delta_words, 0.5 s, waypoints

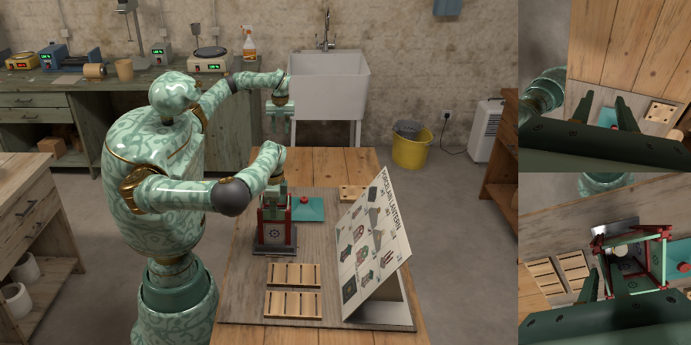R 12 839 1101, 0 100 0, 9 0 100, 22. L 54 775 1556, -1 100 1, 100 1 -9, 39. Base. Camera 1839, -2 53 85, 100 4 0

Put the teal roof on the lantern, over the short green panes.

R left 17 up 40 near 65 open 3 L right 26 down 41 near 83 ccw 4 open 5
